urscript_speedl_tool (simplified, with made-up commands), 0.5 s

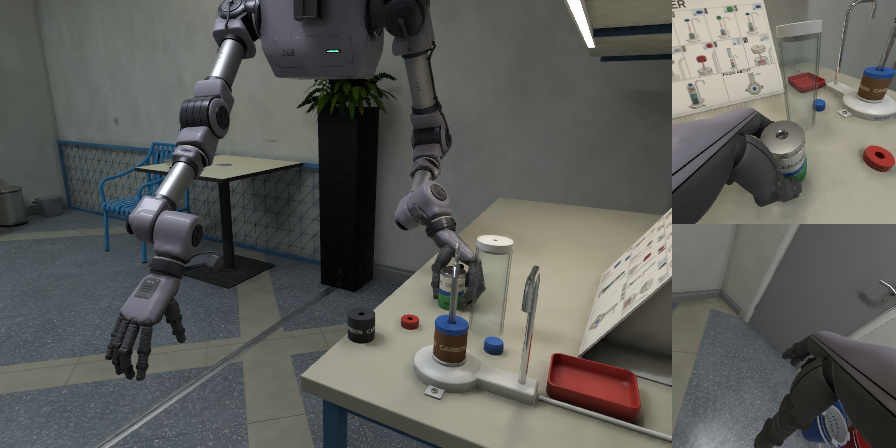R -314 440 688, 0 100 0, -33 0 -94, 96, tips 15 -12 123, 26 105 124, 5 106 125, -16 106 122, -40 102 103. L 235 387 814, -26 88 -39, -82 0 57, 40, tips 15 -18 124, 23 -74 125, 5 -72 125, -12 -43 56, -28 -40 51. Base. Camera 1226, 0 28 96, 100 0 0

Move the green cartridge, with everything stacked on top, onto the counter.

right: speedl(in_tool([0.000, 0.000, 0.000, 0.00, 0.00, 0.00]), a=5)
right: rq_move(0)
right: set_thumb([0.000, 0.000, 0.000])
right: set_index([0.000, 0.000, 0.000])
right: set_middle([0.000, 0.000, 0.000])
right: set_ring([0.000, 0.000, 0.000])
right: set_little([0.000, 0.000, 0.000])
left: speedl(in_tool([0.000, 0.000, 0.000, 0.00, 0.00, 0.00]), a=5)
left: rq_move(83)
left: set_thumb([0.001, 0.021, 0.000])
left: set_index([0.002, -0.021, 0.000])
left: set_middle([0.000, -0.036, -0.001])
left: set_ring([0.000, 0.001, 0.010])
left: set_little([0.000, 0.001, 0.012])
set_base([0.000, 0.000, 0.000])
